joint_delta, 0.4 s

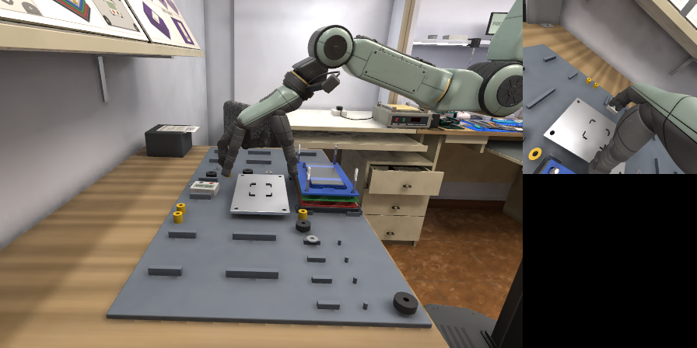R joints -13 14 93 -3 -71 5, 659 146 76, -1 0 -100, 99 14 -1, 115, tips 19 -11 148, 31 124 150, 8 124 150, -13 48 80. Torso joints 709. Base. Camera 570 716 281, 14 -92 -36, -99 -16 3

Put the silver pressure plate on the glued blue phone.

R499498492499512502500t500500500i500500499m500500500r500500500
